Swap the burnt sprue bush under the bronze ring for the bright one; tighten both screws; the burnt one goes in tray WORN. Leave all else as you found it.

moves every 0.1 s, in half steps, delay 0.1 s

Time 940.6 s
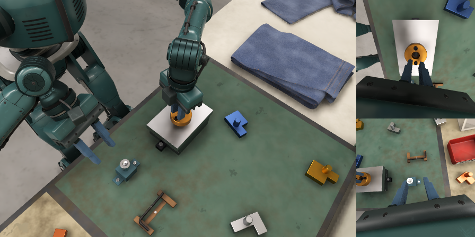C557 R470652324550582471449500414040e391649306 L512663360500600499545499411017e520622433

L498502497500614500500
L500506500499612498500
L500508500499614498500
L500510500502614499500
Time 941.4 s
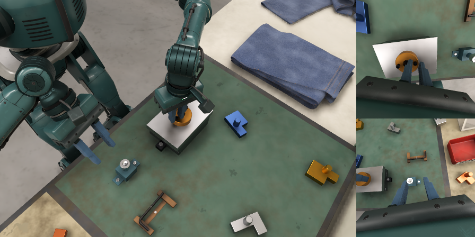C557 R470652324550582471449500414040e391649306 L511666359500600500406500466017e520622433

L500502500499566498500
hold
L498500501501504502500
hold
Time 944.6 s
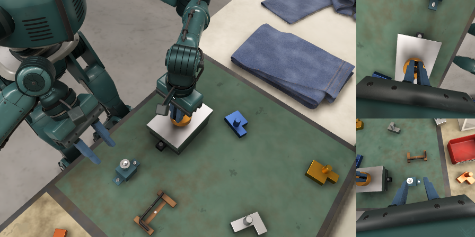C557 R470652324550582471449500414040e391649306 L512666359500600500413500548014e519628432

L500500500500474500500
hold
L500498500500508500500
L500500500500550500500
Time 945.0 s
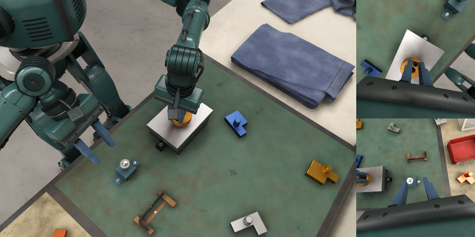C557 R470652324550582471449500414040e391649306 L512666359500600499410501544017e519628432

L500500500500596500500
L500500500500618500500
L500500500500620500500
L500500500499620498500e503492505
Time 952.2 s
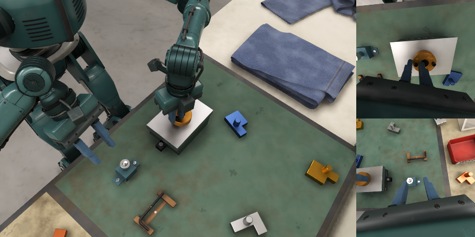C557 R470652324550582471449500414040e391650306 L511666359500600499597500526017e520626433

L500500500502622499500
L501500502502620499500
L500500500500620500500
L500500500500620500500
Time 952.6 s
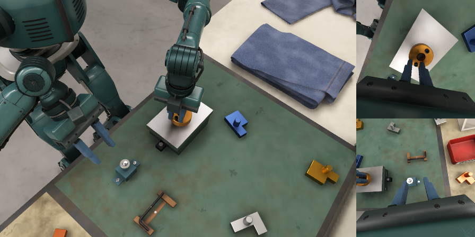C557 R470652324550582471449500414040e392650306 L511666359500600499580500440017e520624433

L500500500499620498500e502490503
L500500500499620498500
L500500500499622498500
L500502500502620499500
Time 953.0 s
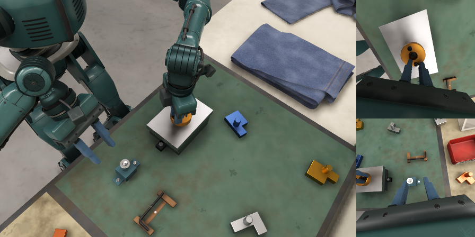C557 R470652324550582471449500414040e391650306 L512666359500600499504499400017e520623433

L500500500502620499500
R500500500 L500500500500622500500e501494502
L500500500500622500500
L500500500499622498500
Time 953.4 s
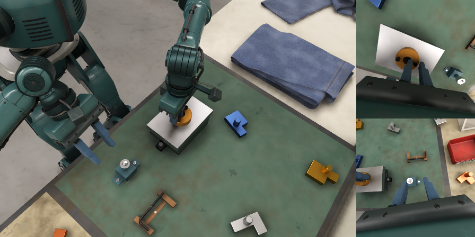C557 R470652324550582471449500414040e391649306 L512666359500600499432499426017e520623433

L500500500499622498500
L500500500500614500483
L500500500500572500500
L500500500500526500500
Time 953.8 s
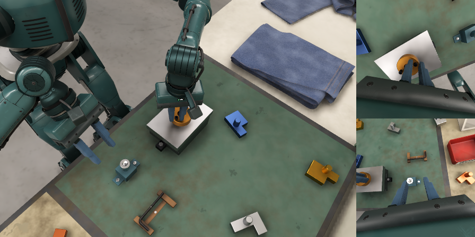C557 R470652324550582471449500414040e391649306 L512666359500600499400500493009e520623433

L498500501500504500500
Le502492499
hold
hold
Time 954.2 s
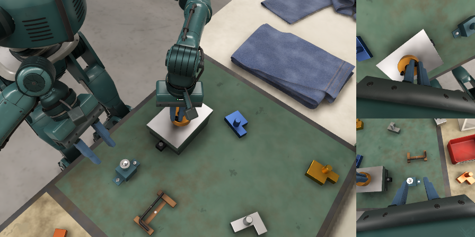C557 R470652324550582471449500414040e391650306 L512666359500600499400500495009e520622433

L500500500500450500500
L500500500500400500500
L500500500501380502500
L500500500499380503500e501502502
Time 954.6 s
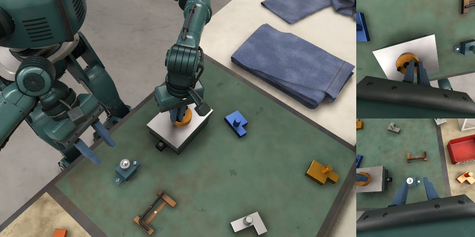C557 R470652324550582471449500414040e391650306 L512666359500600499427500432009e520623433

L500500500498380501500
L500500500500380500500
L500500500500378500500e500500500
L500500500500378500500
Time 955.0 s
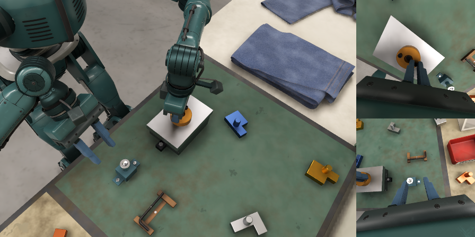C557 R470652324550582471449500414040e392650306 L512666359500600499496499400009e520623433

L500500500501380502500
L500500500499378503500e500504500
L500500500498378501500
L500500500500378500500
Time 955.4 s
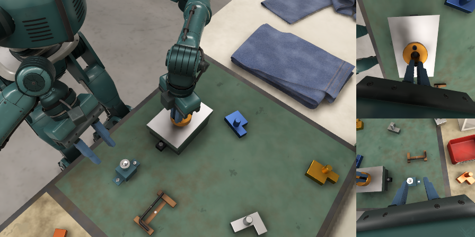C557 R470652325550582471449500414040e391649306 L512666359500600499583499444009e520624433

L500500500501380502500e499502498
L498500501501378502500
L498500501500378500500
L498500501498380501500e501502502
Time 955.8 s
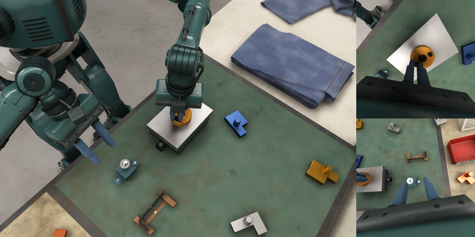C557 R470652324550582471449500414040e391650306 L512666359501600499595499530009e520625433

L498500501498380501500
L498500501499380503500
L498500501501380502500
L498500501501378502500e499500498
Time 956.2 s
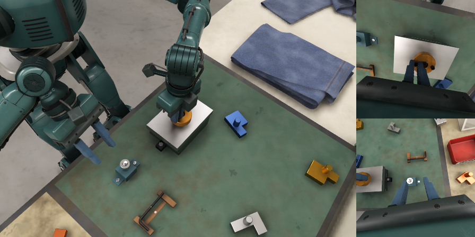C557 R470652324550582471449500414040e391649306 L512666359501600499547500588009e520626433

L498500501499380503500
L498500501498378501500
L498500501500380500500
L498500501501378502500e499502498
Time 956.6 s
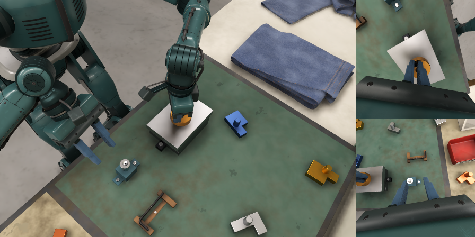C557 R470652324550582471449500414040e391649306 L512666359501600499460501592009e520627432

L497500499499378503500
L499500498498388501510
L500500500500428500508
hold
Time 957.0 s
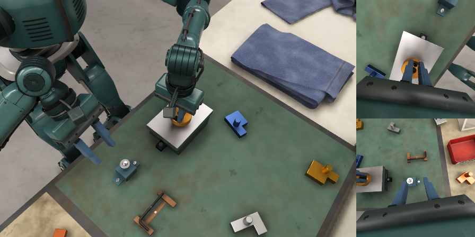C557 R470652324550582471449500414040e391650306 L512666359500600499408501540017e519628432

L500500500
L500500500500508500500
L500500500500550500500
L500500500500596500500
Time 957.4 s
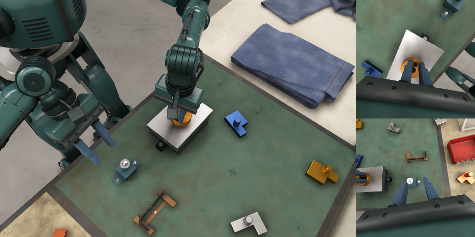C557 R470652324550582471449500414040e391650306 L512666359500600499420501560017e519628432

L500500500500618500500e502492503
L500500500500620500500
L500500500499620498500
L500500500499620498500e502494503
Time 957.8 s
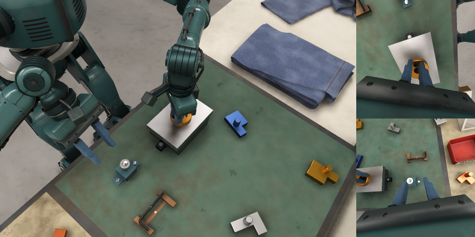C557 R470652324550582471449500414040e391650306 L512666359500600499485501599017e520627433

L500500500502622499500
L500500500502622499500
L500500500500620500500e502492503
L500500500500620500500
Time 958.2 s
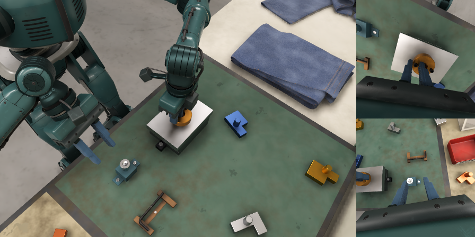C557 R470652324550582471449500414040e391649306 L512666359500600499568501573017e520625433

L500500500499620498500
L500502500502622499500
L500500500502620499500
L500500500500622500500e502488503
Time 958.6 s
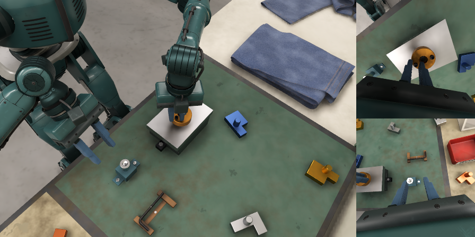C557 R470652324550582471449500414040e391649306 L512666359500600499600500493017e520625433

L500500500499622498500
L500500500499620498500
L500500500502620499500
L500500500502622499500
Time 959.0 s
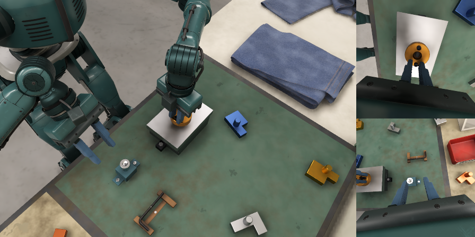C557 R470652324550582471449500414040e391650306 L512666359500600499547499412017e520624433

L500500500500622500500
L500500500500620500500e501494502
L500500500499620498500
L500498500499622498500
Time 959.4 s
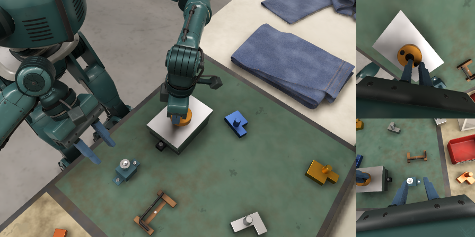C557 R470652324550582471449500414040e391650306 L511666359500600499460499408017e520623433

L500500500500622500500
L500500500500622500500e501496502
L500500500500620500500
L500500500499612498483
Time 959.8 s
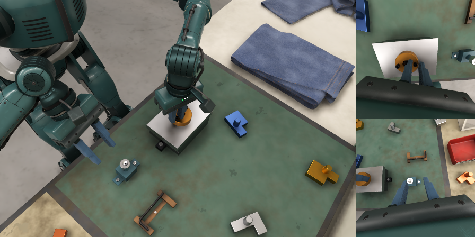C557 R470652324550582471449500414040e391650306 L512666359500600499404500473017e520623433

L500500500499572498500
L500500500500526500500
hold
hold
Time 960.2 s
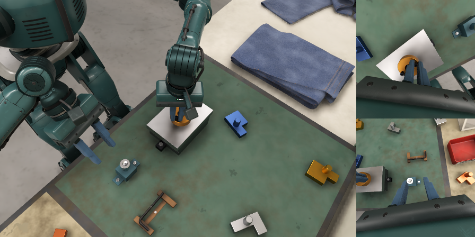C557 R470652324550582471449500414040e391650306 L512666359500600499400500495009e520623433

hold
L500500500500450500500e502494499
L500500500500400500500
L500500500501380502500
L500500500501380502500
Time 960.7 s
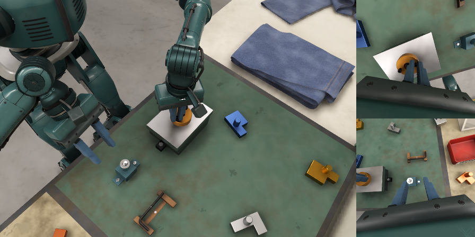C557 R470652324550582471449500414040e391650306 L512666359500600499420500441009e520623433

L500500500498380501500e502498499
L500500500498378501500
L500500500500378500500
L500500500500378500500
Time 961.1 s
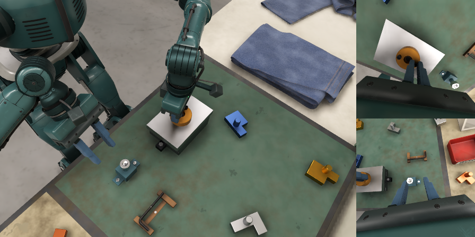C557 R470652324550582471449500414040e392650306 L512666359500600499485499401009e520623433

L500500500500378500500
L500500500499378503500e501498502
L500500500499380503500
L500500500500380500500
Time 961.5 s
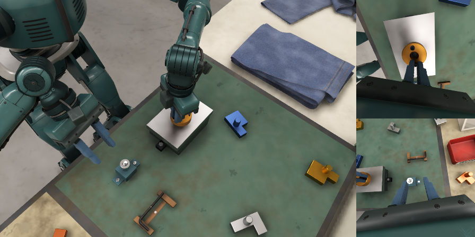C557 R470652324550582471449500414040e392650306 L512666359500600499568499427009e520624433

L500500500500378500500
L498500501501380502500
L498500501499378503500e501500502
L498500501498380501500
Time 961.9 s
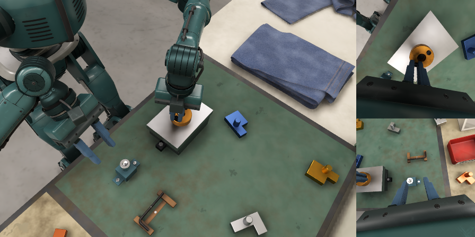C557 R470652324550582471449500414040e392650306 L512666359501600499600500507009e520625433

L498500501500378500500
L498500501501380502500
L498500501499380503500
L498500501499380503500e500504500
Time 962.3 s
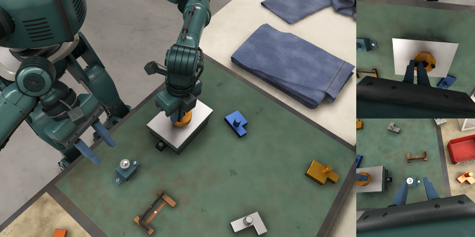C557 R470652324550582471449500414040e391650306 L512666359501600499557500582009e520626433

L498500501498378501500
L498500501500378500500
L498500501501378502500e498506497
L498500501499380503500
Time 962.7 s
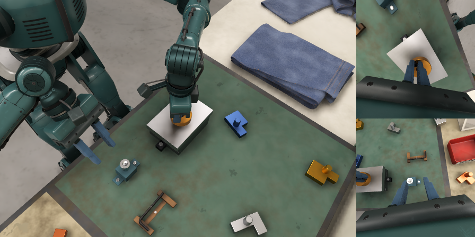C557 R470652324550582471449500414040e391650306 L512666359501600499470501595009e520627432

L497500499498380501500e500504500
L499500498500388500510
L499500498500430500508
L500502500500474500500
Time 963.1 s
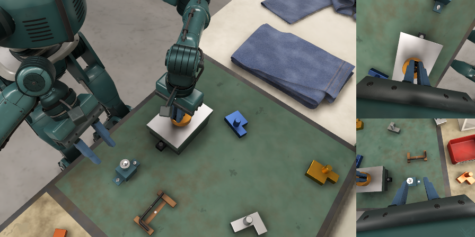C557 R470652324550582471449500414040e392650306 L512666359501600500410501543017e519628432

hold
L501500502500508500500
L500500500500550500500
L500500500500594500500
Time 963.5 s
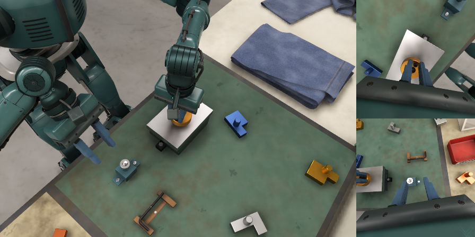C557 R470652324550582471449500414040e392650306 L512666359501600499414501552017e519628432

L500500500500616500500e503488505
L500500500500622500500
L500498500500622500500
L500500500502622499500
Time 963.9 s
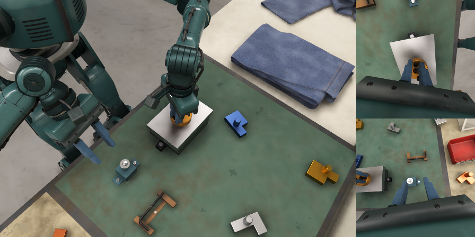C557 R470652324550582471449500414040e392650306 L512666359500600499474501597017e520627433

L500500500501620497500
L500500500499622498500e502492503
L500500500500620500500
L500500500500622500500
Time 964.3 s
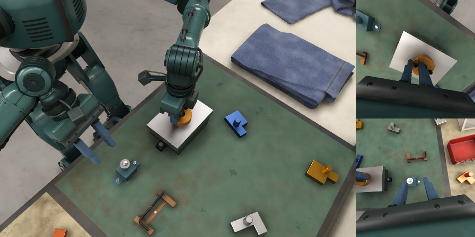C557 R470652325550582471449500414040e391649306 L512666359501600499568500573017e520625433

L500502500502620499500
L500500500502622499500e501488502
L500498500500622500500
L500498500500620500500
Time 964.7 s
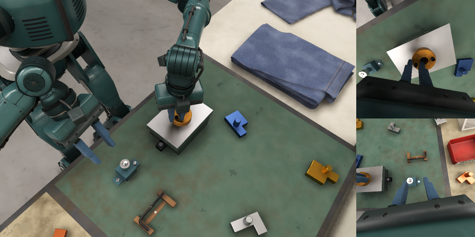C557 R470652324550582471449500414040e391650306 L511666359500600499600500503017e520624433

L502500499499620498500
L500500500499622498500
L500500500502622499500
L500500500502620499500e500492500
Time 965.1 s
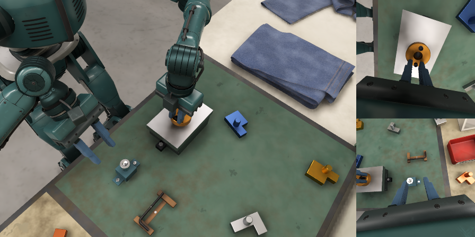C557 R470652324550582471449500414040e391649306 L512666359500600499556499417017e520624433

L500500500500620500500
L500500500499622498500
L500500500499622498500
L500500500500622500500e501494502
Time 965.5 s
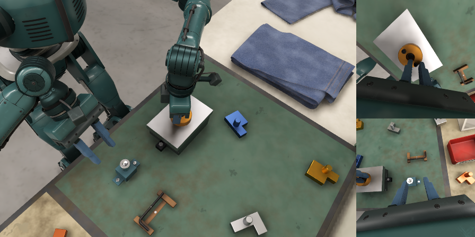C557 R470652324550582471449500414040e391650306 L512666359500600499470499405017e520623433

L500500500502620499500
L500500500500620500500
L500502500500622500500
L500500500500614500483
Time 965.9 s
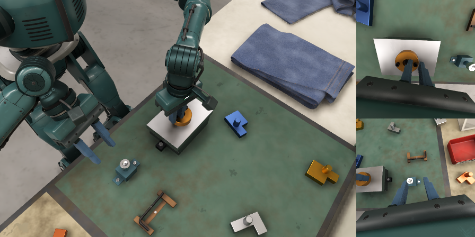C557 R470652324550582471449500414040e391649306 L512666359500600499407500464017e520623433

L500500500499572498500e503494501
hold
L498500501500504500500
hold
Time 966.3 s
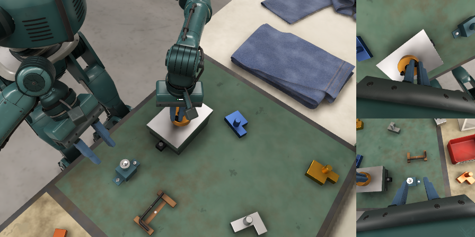C557 R470652324550582471449500414040e391650306 L512666359500600499400500495008e520622433

hold
L498500501500450500500
L498500501501400502500
L498500501501378502500e501500497
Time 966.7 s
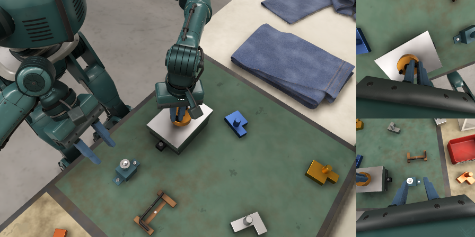C557 R470652324550582471449500414040e391650306 L512666359500600499413500451008e520623433

L498500501500376500500
L498500501498378501500
L498500501499378503500
L498500501499378503500e500500496
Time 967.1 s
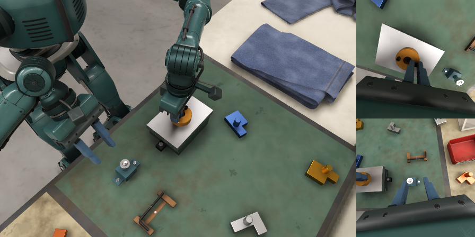C557 R470652324550582471449500414040e392650306 L512666359500600499485499401008e520623433

L498500501501378502500
L500500500501380502500
L500500500501380502500
L500500500500380500500e500498500
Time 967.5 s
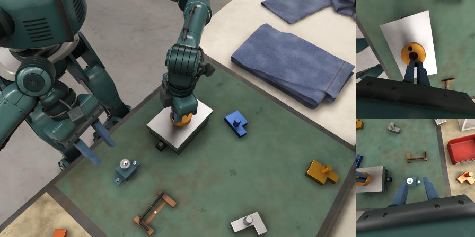C557 R470652324550582471449500414040e392650306 L512666359500600499568499426008e520624433

L498500501500378500500
L498500501498378501500
L498500501498378501500
L500500500499380503500e500504500
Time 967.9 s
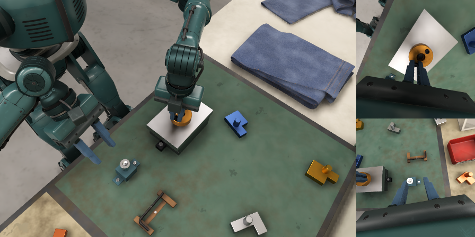C557 R470652324550582471449500414040e392650306 L512666359501600499600499508008e520625433

L500500500501380502500
L498500501501378502500
L498500501498380501500e501502502
L498500501498380501500
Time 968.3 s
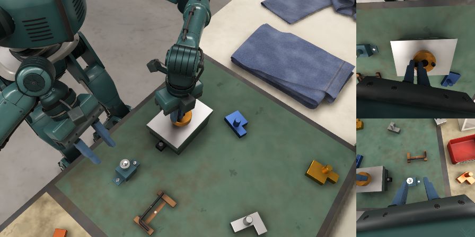C557 R470652324550582471449500414040e391650306 L512666359501600499566500576008e520625433

L498502501499378503500
L500502500499378503500
L500502500501378502500e499500498
L500502500501380502500
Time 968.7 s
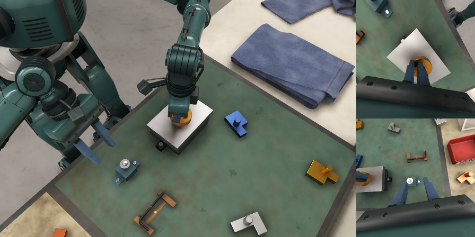C557 R470652325550582471449500414040e391650306 L512666359500600499481501598008e520626433

L498502501500380500500
L500502500500380500500
L500502500498386501510
L500502500498428501508
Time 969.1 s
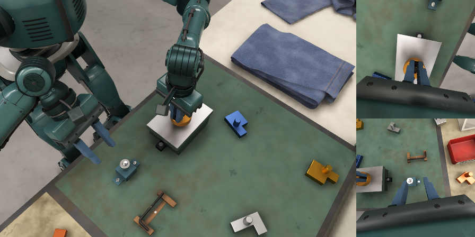C557 R470652324550582471449500414040e391650306 L512666359500600499409501542013e520628432

hold
L499498498500496500500
L499498498500508500500
L500498500500550500500e502490503
